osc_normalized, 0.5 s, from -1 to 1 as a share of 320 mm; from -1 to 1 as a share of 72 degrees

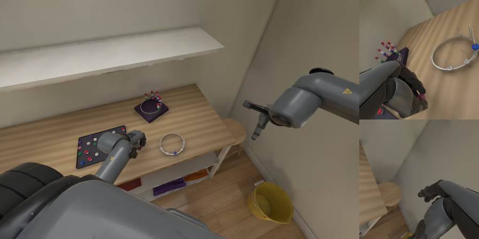R 520 -144 1074, 0 0 -100, 96 -28 0, 96, tips 17 -13 122, 29 106 123, 6 107 125, -18 107 121. L 369 342 849, 1 1 -100, -100 1 -1, 9, tips 16 -33 124, 25 -59 125, 6 -58 125, -13 -41 61. Camera 121 27 1500, 58 23 -78, 36 -93 0

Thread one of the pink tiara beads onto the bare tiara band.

[0.000, 0.000, 0.000, 0.000, 0.000, 0.000, -1.00, 0.000, 0.000, 0.000, 0.000, 0.000, 0.000, 0.000, 0.000, 0.000, 0.000, 0.000, 0.000, 0.079, -0.358, 0.072, -0.003, -0.003, 0.001, 1.00, 0.000, -0.005, -0.002, 0.000, 0.000, 0.000, 0.000, 0.000, 0.000, 0.000, 0.000, 0.000]
